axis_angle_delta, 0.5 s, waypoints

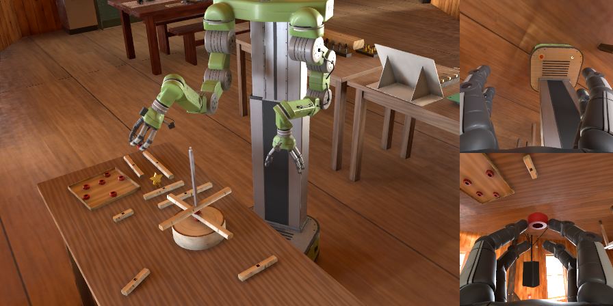R 677 -248 327, 47 -44 -76, 68 73 0, 27, tips 18 -19 147, 18 24 147, -18 17 146, -18 -17 146. L 252 173 90, 0 0 -100, 0 -100 0, 126, tips 18 74 147, 18 -74 147, -18 -74 147, -18 74 147. Base. Camera 1889 825 1131, -76 -43 -48, -46 89 -6

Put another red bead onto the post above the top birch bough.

right position: 1.3 11.0 6.6; rotation: 0.33 0.59 -0.74 0.7; gripper: 2.4; thumb: 0.0 0.1 0.0; index: 0.1 -0.1 -0.1; middle: 0.0 0.0 0.0; ring: 0.0 0.0 0.0
left position: 0.0 0.0 0.0
base: 0.0 0.0 0.0
